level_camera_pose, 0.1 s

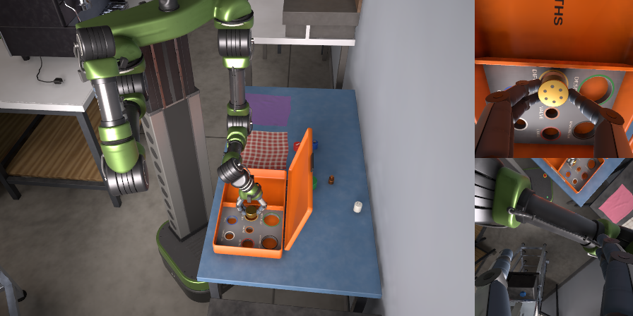R -393 673 908, 0 100 0, 61 0 -79, 126, tips 0 -75 146, 12 74 147, -12 74 147. L -4 1282 998, 0 100 0, 99 0 -17, 36, tips 0 27 145, 12 -26 147, -12 -26 146. Base. Camera 1334, -3 70 71, 100 5 0
R402668477500600500561500421126t500500500i500500500m500500500 L499820499500600500599500483036t500500500i500500500m500500500 B500500500

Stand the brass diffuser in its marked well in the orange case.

L499820499500600500599500483021t500479493i500517495m500517495
